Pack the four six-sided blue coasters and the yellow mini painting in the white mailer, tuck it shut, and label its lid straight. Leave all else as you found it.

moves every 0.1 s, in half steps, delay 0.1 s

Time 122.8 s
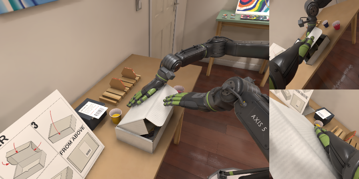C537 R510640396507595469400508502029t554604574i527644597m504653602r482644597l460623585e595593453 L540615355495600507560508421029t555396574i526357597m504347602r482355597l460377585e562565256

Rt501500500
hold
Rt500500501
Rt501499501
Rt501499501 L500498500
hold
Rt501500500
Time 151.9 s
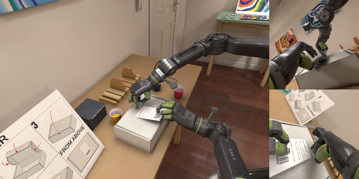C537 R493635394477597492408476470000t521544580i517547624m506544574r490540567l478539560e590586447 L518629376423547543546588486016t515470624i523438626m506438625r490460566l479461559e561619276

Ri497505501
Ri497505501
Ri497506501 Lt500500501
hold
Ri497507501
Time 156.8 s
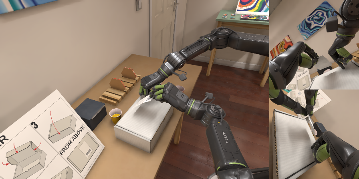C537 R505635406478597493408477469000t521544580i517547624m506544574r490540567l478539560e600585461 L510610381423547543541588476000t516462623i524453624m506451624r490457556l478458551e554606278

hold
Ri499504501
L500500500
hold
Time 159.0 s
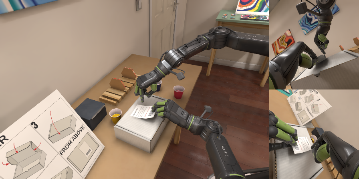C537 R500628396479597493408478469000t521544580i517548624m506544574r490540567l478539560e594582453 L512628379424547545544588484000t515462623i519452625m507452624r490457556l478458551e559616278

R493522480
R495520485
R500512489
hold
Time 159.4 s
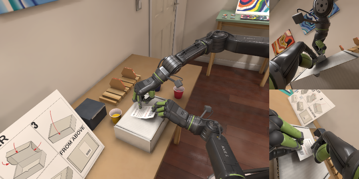C537 R498633391479597493408478469000t521544580i517548624m506544574r490540567l478539560e591585449 L512628379424547545544588484000t515462623i519452625m507452624r490457556l478458551e559616278

hold
hold
hold
R502498501 Lt501483494i501512495m498506497
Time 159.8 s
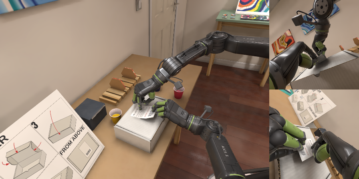C537 R498634391479597493408477469000t521544580i517548624m506544574r490540567l478539560e591585449 L512628379424547545544588484000t515462623i519452625m507452624r490457556l478458551e559616278

R502502501
R502506501 Li499511495
R502506501 Lt501482493i496504498
R504506501
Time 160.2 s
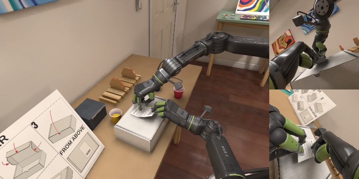C537 R498635391478597493408477469000t521544580i517548624m506544574r490540567l478539560e591586449 L512628379424547545544588484000t514463624i525455624m505451624r490457556l478458551e559616278

R504508501
R504510501 Lt503483493i497507497m500508496
R504512501 Lt503482493i497509496m500509495
hold
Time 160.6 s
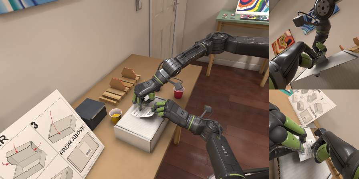C537 R498635391478597493408476469000t521544580i517547624m506544574r490540567l478539560e591586449 L512628379424547545544588483000t514462623i523453625m506450625r490457556l478458551e559616278

hold
Ri500501500 Lt503482493m498510495
hold
Ri500499500
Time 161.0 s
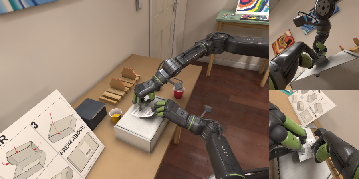C537 R498635391477597492408476469000t521544580i517547624m506544574r490540567l478539560e591586449 L512628379424547545544588484000t514462623i524453624m507451625r490457556l478458551e559616278

Ri500500501
hold
hold
R501510503i500502501 Lt504481493
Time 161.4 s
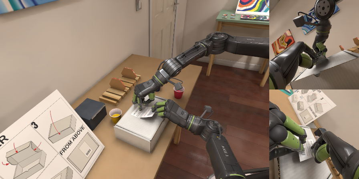C537 R498635391478597492408476469000t521544580i517547624m506544574r490540567l478539560e591586449 L512628379424547545544588484000t515462623i524453625m506451625r490457556l478458551e559616278

R496508505
R493508508i499503501
R492508510
R494508509
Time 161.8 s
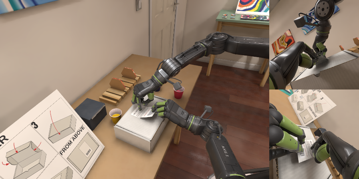C537 R497635391478597492408477469000t521544580i518545624m506544574r490540567l478539560e591586448 L512628379424547545544588484000t515463624i524453625m506451625r490457556l478458551e559616278

R498508506i499505502
Ri499506502
Lt505481493i496510496
Ri499506502
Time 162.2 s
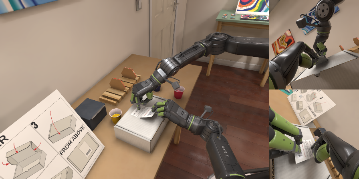C537 R496635392478597492408477469000t521544580i518546624m506544574r490540567l478539560e591586448 L512628379424547545544588484000t515462624i524453625m506451625r490457556l478458551e559616278

R501510503i499507502
R501512503
R503514503
R503516503i498507502
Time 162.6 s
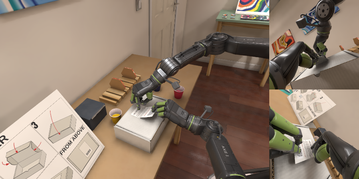C537 R496635392478597492408477469000t521544580i518546624m506544574r490540567l478539560e591586448 L512628379424547545544588484000t515463624i525454624m506451625r490457556l478458551e559616278

Ri498508502
hold
hold
R500516504i498509502 Lt503490497i497505498m499505497
R500518504 Lt500501500i500499500m500501500
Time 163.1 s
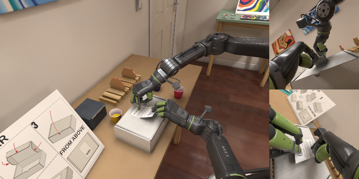C537 R496635392478597492408476469000t521544580i517546624m506544574r490540567l478539560e591587448 L512628379424547545544588484000t515463624i525454624m506452625r490457556l478458551e559616278

Lt500502500i500498501m500498500
Lt500504500i501496501m500495500
Ri498510503 Lt500508500i502486501m500487500r500501502l500501501
Lt501508500i501483502r500504504l501503503
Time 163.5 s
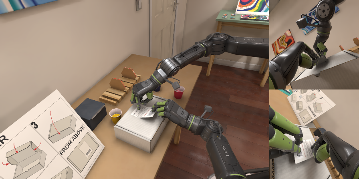C537 R496635392477597492408476469000t521544580i517546624m506544574r490540567l478539560e591587448 L512628379424547545544588484000t515466624i524453625m506450625r490457556l478458551e559616278

Lt501507500r500501505l500501504
Ri498510503 Lt501505500i499495500r500501503l500501503
L503498499i499500499r500499505l500499504
Ri498511503 L505498498t501501500i499501499l501501504
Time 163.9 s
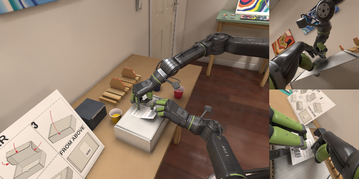C537 R496635392477597492408476469000t521544580i517547624m506544574r490540567l478539560e591587448 L512628379424547545544588484022t514475624i525437626m506438625r490459560l478460555e559616278

L508498497t501499499l501501504
L510498495t501498499r500500502
L513498494t501497499
L516496493501500498500t501496500r500501501
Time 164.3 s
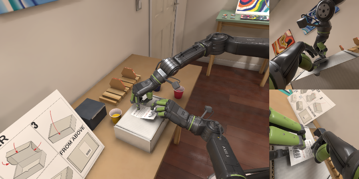C537 R496635392477597492408476469000t521544580i517546624m506544574r490540567l478539560e591587448 L513628379424547545544588484023t515476624i524438625m506438625r490459565l479461559e559617277

L516496493r500501501
R503518503 L516496493t501496499
L516496493
Lt501496499
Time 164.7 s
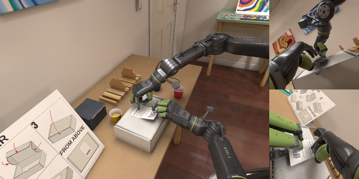C537 R496635392478597492408476469000t521544580i517546624m506544574r490540567l478539560e591587448 L514628378424547545545588484021t515474625i524438625m506438625r490460566l479461559e559617277

R503518503i498509502
hold
L503496497500500500500t500499500
R499516504i499505501 L498500499t499498500
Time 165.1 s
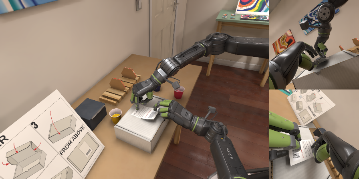C537 R496635392477597492408476469000t521544580i516553626m506544574r490540567l478539560e591587448 L516628378424547545545588484017t516471624i524438625m506438625r490460566l479461559e560617276

R493514506i499503501 Lt499497500
R489512506i499505501 Lt499498500
R490512509i499504501
R494512510i498507502
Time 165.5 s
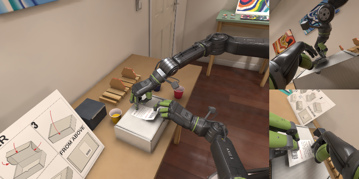C537 R495635392478597492408476469000t521544580i517550625m506544574r490540567l478539560e590587447 L515628377424547545545588484015t515468624i524438625m506438625r490460566l479461559e560617276

Ri499504501
Ri499505501
Ri499502500
hold
